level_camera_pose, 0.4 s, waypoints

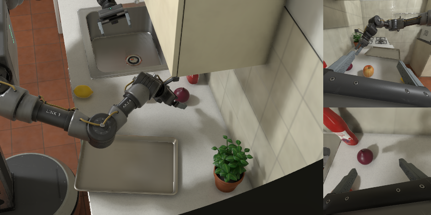R 120 1387 1244, 53 74 41, 58 3 -81, 110. L -135 1265 1518, 27 7 -96, -94 24 -24, 110. Camera 1510, 4 76 65, 100 -5 0
R530847561553574541558503419110 L466816629527507404406524476110

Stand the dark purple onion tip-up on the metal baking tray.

R534851581549577539562500422110
